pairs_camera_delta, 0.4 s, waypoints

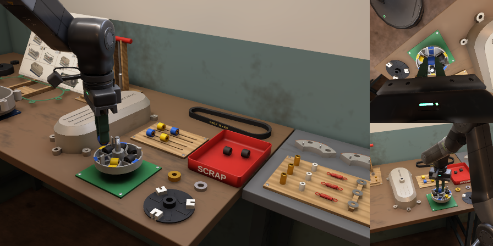R -189 28 818, -2 90 43, -45 -39 80, 17. Camera 497, 2 -90 -43

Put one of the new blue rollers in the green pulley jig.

position x=-3 y=+31 z=+13 rotation rx=+0.0 ry=+0.3 rz=+0.4 grip=-17
